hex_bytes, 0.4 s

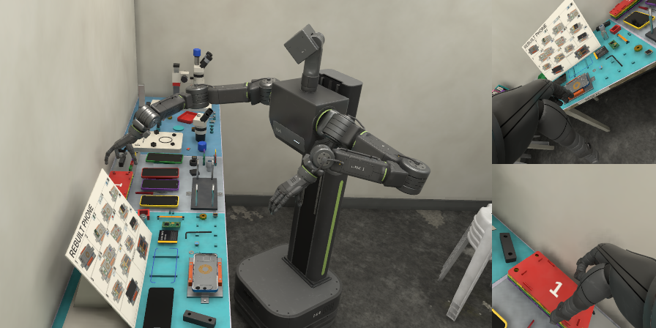R -408 872 1520, 2 99 -16, -97 -1 -22, 60, tips 13 -7 104, 17 29 61, 3 101 103, -11 102 97, -16 28 52. L 186 810 1199, 0 100 0, 94 0 33, 81, tips 13 10 103, 18 -89 104, 3 -90 105, -11 -90 102, -24 -88 86. Base. Camera 1016, 4 48 87, 100 -7 0

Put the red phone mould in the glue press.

7DB8269EF7F481B80B42C8008008008008008008008008008008008008008008007FF8047FF800800800000800800800800800800800800800800800800800800800800800800
